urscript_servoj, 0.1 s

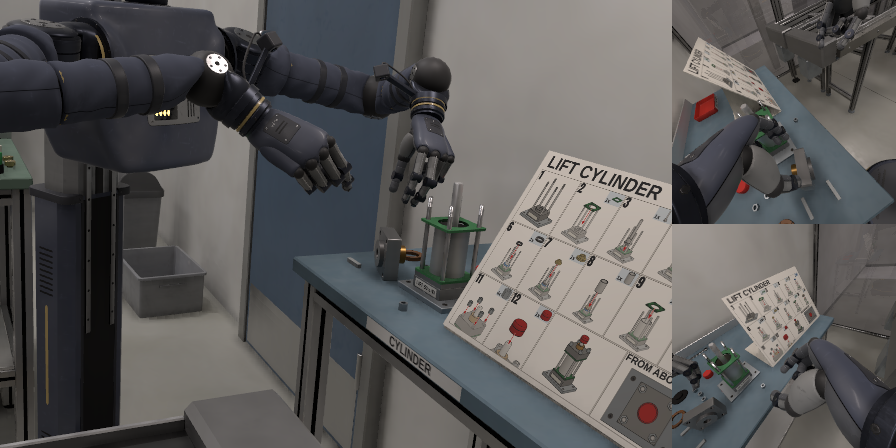R joints 82 56 -80 132 47 -56 112, 494 -64 205, 12 70 -71, 99 -17 0, 18, tips 15 24 124, 15 70 125, 7 44 74, -10 40 66, -22 39 60. L joints 64 63 -57 113 93 -67 13, 478 188 151, -22 -21 -95, -78 62 4, 57, tips 15 -11 125, 24 -83 126, 6 -84 126, -10 -40 66, -21 -39 60. Torso joints 677. Base. Camera 1055 -956 427, -51 82 -26, 84 54 9
servoj([1.4381, 0.9716, -1.4015, 2.3003, 0.8254, -0.9830, 1.9626]) # right
rq_move(208) # right
set_thumb([0.015, 0.024, 0.124]) # right
set_index([0.015, 0.070, 0.125]) # right
set_middle([0.007, 0.044, 0.074]) # right
set_ring([-0.010, 0.040, 0.066]) # right
set_little([-0.022, 0.039, 0.060]) # right
servoj([1.1208, 1.0909, -0.9862, 1.9740, 1.6247, -1.1678, 0.2345]) # left
rq_move(103) # left
set_thumb([0.015, -0.011, 0.125]) # left
set_index([0.024, -0.083, 0.126]) # left
set_middle([0.006, -0.084, 0.126]) # left
set_ring([-0.010, -0.040, 0.066]) # left
set_little([-0.021, -0.039, 0.060]) # left
set_torso([0.677])
set_base([0.000, 0.000, 0.0000])

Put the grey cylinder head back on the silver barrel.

rq_move(209) # right
set_index([0.015, 0.069, 0.125]) # right
set_little([-0.021, 0.039, 0.059]) # right
servoj([1.0017, 1.0496, -0.9527, 1.7763, 1.9323, -1.1692, -0.0349]) # left
rq_move(12) # left
set_thumb([0.015, 0.006, 0.125]) # left
set_index([0.024, -0.100, 0.126]) # left
set_middle([0.006, -0.100, 0.125]) # left
set_base([0.000, 0.000, -0.0002])
